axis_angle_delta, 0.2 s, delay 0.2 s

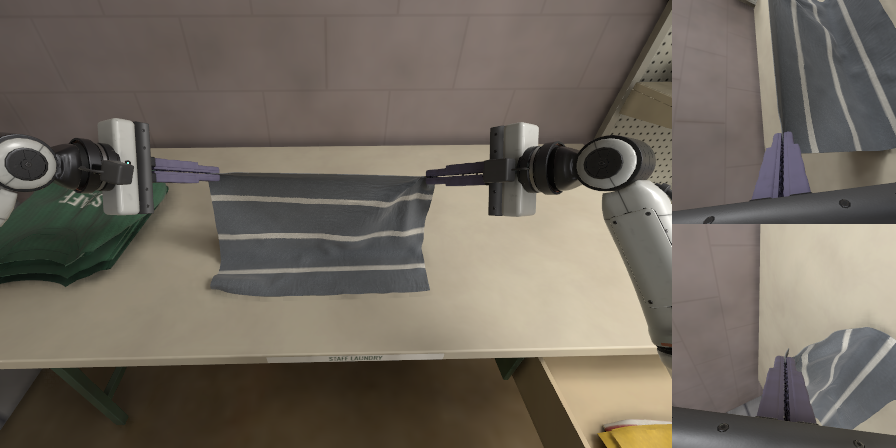R 665 -181 1021, 68 55 -49, -57 -2 -82, 2. L 662 226 1029, 71 -51 -49, -57 -1 -82, 2. Base. Head 0 40. Camera 155 0 1336, 77 0 -64, 0 -100 0

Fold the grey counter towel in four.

right position: 2.9 0.1 -2.1; rotation: -0.09 -0.22 -0.97 0.2; gripper: 0.0
left position: 2.9 0.2 -2.3; rotation: 0.35 -0.09 0.93 0.3; gripper: 0.0
head: 0.0 -0.2
